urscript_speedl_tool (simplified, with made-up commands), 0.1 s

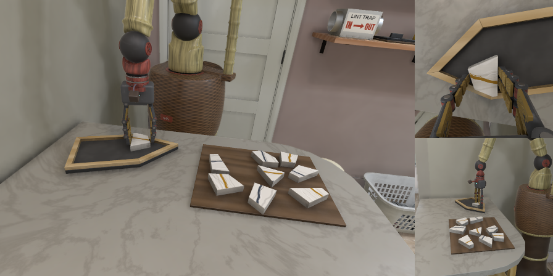R -187 385 686, 0 100 0, -99 0 -17, 61. Base. Camera 432, 4 48 88, 100 -9 0

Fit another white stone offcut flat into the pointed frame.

speedl(in_tool([0.001, -0.004, -0.059, 0.00, 0.00, 0.00]), a=5)
rq_move(137)
set_base([0.000, 0.000, 0.00])
